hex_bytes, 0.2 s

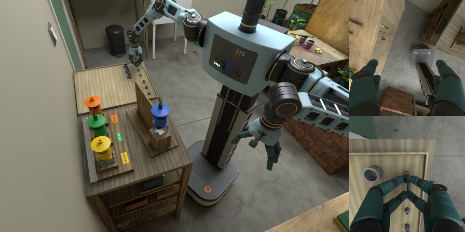R -221 846 1267, 0 100 0, 93 0 37, 10, tips 19 -12 130, 19 14 131, -19 5 130, -19 -5 130. L 287 555 373, 0 100 0, -71 0 70, 112, tips 19 66 131, 19 -66 131, -19 -66 131, -19 66 131. Base. Camera 1708, 4 74 68, 100 -5 0

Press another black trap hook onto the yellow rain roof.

69471F6E27FD7FE81DFFF8007E680D80081D81C80082881A8007D881A7FC8017FE800800800000800800800800800800800800800800800800800800800
